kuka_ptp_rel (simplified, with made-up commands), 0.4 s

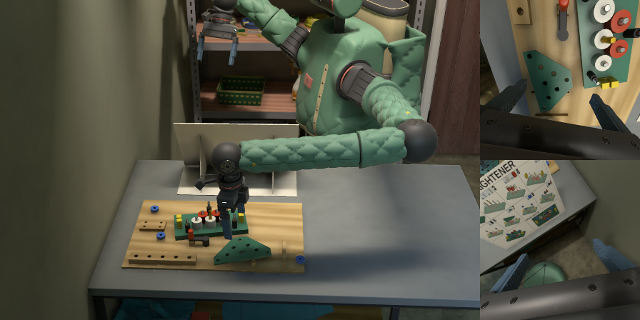R joints 139 41 -102 127 -67 67 -135, 549 -21 329, 34 27 -90, 64 -77 0, 110. L joints 120 66 -119 94 101 -92 -19, 761 557 98, -6 3 -100, -68 -73 2, 110. Torso joints 444. Base. Camera 1322 1781 1140, -36 -77 -53, -90 44 -2

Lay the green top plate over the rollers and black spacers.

R: PTP_REL {A1 0.00, A2 0.05, A3 0.00, A4 0.00, A5 0.02, A6 0.01, A7 -0.04}
L: PTP_REL {A1 -1.41, A2 0.39, A3 -1.80, A4 -0.57, A5 -1.15, A6 1.57, A7 15.70}
SET_base({forward 0.0, left -0.1, turn_left -0.05})
